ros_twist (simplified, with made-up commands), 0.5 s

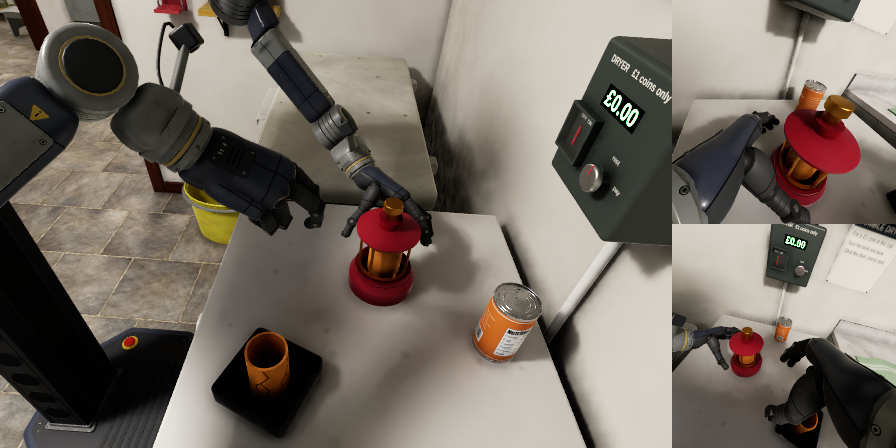R 490 -108 243, 12 36 -92, 97 -22 5, 70, tips 15 4 124, 24 89 126, 6 89 126, -10 40 66, -22 39 60. L 653 34 71, -3 -76 -65, -100 4 0, 96, tips 15 25 115, 21 -119 116, 4 -119 117, -13 -120 113, -27 -113 95. Base. Camera 565 -485 556, -1 75 -66, 100 5 5

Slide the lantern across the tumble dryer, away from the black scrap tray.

right_twist: {linear: {x: 0.000, y: 0.001, z: 0.000}, angular: {x: 0.00, y: 0.00, z: 0.00}}
right_gripper: {position: 0.070}
right_thumb: {thumb_x: 0.000, thumb_y: 0.000, thumb_z: 0.000}
right_index: {index_x: 0.000, index_y: 0.000, index_z: 0.000}
right_middle: {middle_x: 0.000, middle_y: 0.000, middle_z: 0.000}
right_ring: {ring_x: 0.000, ring_y: 0.000, ring_z: 0.000}
right_little: {little_x: 0.000, little_y: 0.000, little_z: 0.000}
left_twist: {linear: {x: 0.004, y: 0.104, z: 0.129}, angular: {x: 0.00, y: 0.00, z: 0.00}}
left_gripper: {position: 0.096}
left_thumb: {thumb_x: 0.000, thumb_y: 0.000, thumb_z: 0.000}
left_index: {index_x: 0.000, index_y: 0.000, index_z: 0.000}
left_middle: {middle_x: 0.000, middle_y: 0.000, middle_z: 0.000}
left_ring: {ring_x: 0.000, ring_y: 0.000, ring_z: 0.000}
left_little: {little_x: 0.000, little_y: 0.000, little_z: 0.000}
cmd_vel: {linear: {x: 0.000, y: 0.000}, angular: {z: 0.000}}
